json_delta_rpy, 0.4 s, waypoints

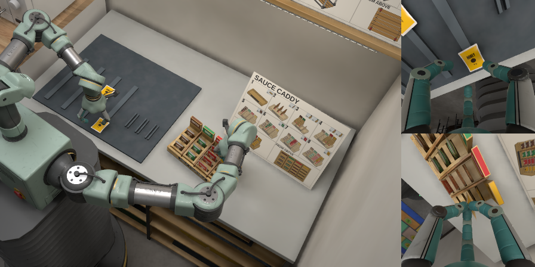R 507 -448 149, 8 18 -98, 40 -90 -14, 0, tips 0 -8 146, 8 5 147, -7 2 146. L 378 77 72, 0 7 -100, 7 -99 -7, 61, tips 0 39 147, 34 -19 147, -33 -19 147. Base. Camera -289 -754 1575, 48 26 -84, 58 -81 9

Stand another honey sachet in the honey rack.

{"right": {"position": {"x": 0.4, "y": -1.5, "z": -9.6}, "rotation": {"roll": -0.2, "pitch": -0.3, "yaw": 0.7}, "thumb": {"thumb_x": 0.0, "thumb_y": 9.7, "thumb_z": -5.5}, "index": {"index_x": -15.8, "index_y": -10.8, "index_z": -11.4}, "middle": {"middle_x": 14.1, "middle_y": -5.7, "middle_z": -8.9}}, "left": {"position": {"x": 0.1, "y": 0.0, "z": 0.1}, "thumb": {"thumb_x": 0.0, "thumb_y": 0.4, "thumb_z": 0.2}, "index": {"index_x": -0.2, "index_y": -0.2, "index_z": 0.3}, "middle": {"middle_x": 0.5, "middle_y": -0.2, "middle_z": -0.1}}}
